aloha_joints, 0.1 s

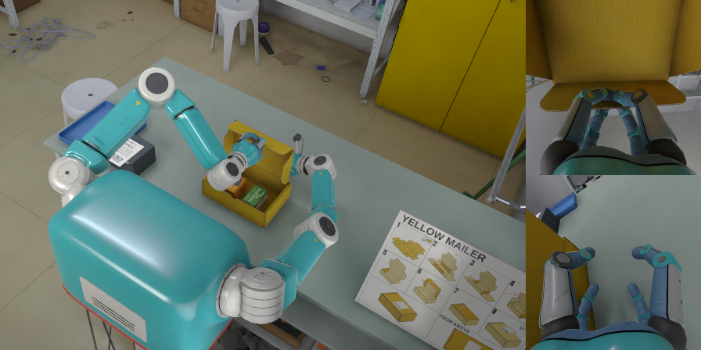R joints 70 16 -46 35 -62 59 -99, 632 17 853, 9 89 -44, 29 -45 -84, 70, tips 0 -41 123, 42 0 123, 0 42 123, -42 0 123. L joints 116 24 -99 114 -143 101 -100, 510 15 1035, 97 10 -22, -23 69 -69, 1, tips 0 6 121, 7 0 121, 0 -9 121, -10 0 121. Torso joints 366. Base. Camera -456 -499 2072, 61 30 -73, 53 -85 9
[2.027, 0.421, -1.727, 1.983, -2.501, 1.761, -1.744, 0.01, 0.000, 0.006, 0.121, 0.007, 0.000, 0.121, 0.000, -0.009, 0.121, -0.010, 0.000, 0.121, 1.223, 0.279, -0.796, 0.618, -1.082, 1.037, -1.720, 0.55, 0.000, -0.041, 0.123, 0.042, 0.000, 0.123, 0.000, 0.042, 0.123, -0.042, 0.000, 0.123, 0.366, 0.000, 0.000, 0.000]

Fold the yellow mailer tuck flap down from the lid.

[2.048, 0.334, -1.884, 1.942, -2.610, 1.797, -1.588, 0.00, 0.000, -0.007, 0.113, -0.012, 0.000, 0.107, 0.000, 0.011, 0.108, 0.009, -0.001, 0.109, 1.225, 0.276, -0.794, 0.609, -1.081, 1.040, -1.724, 0.55, 0.000, -0.041, 0.123, 0.042, 0.000, 0.123, 0.000, 0.042, 0.123, -0.042, 0.000, 0.123, 0.366, 0.000, 0.000, 0.000]
